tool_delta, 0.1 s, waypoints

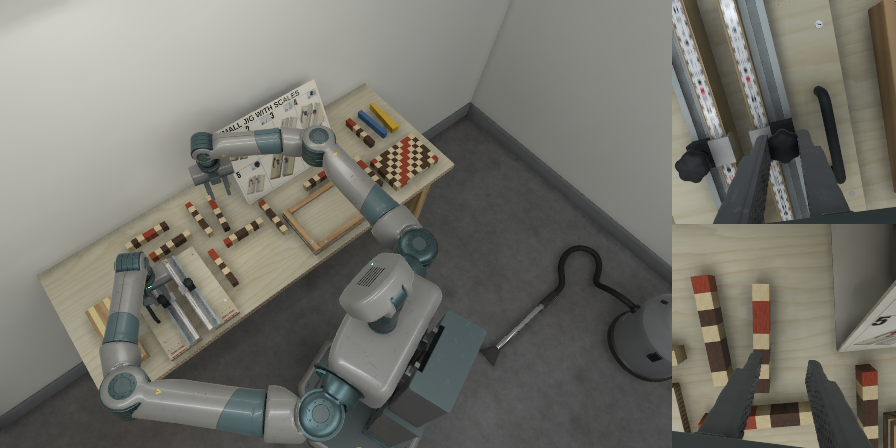R -364 1345 836, 0 100 0, 91 0 41, 44. L -514 1395 477, 0 100 -1, -83 -1 -55, 27. Base. Camera 1472, 2 88 47, 100 -2 0

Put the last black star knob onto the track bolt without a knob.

R500500500500500500500 L501500499501500500514 B500500500
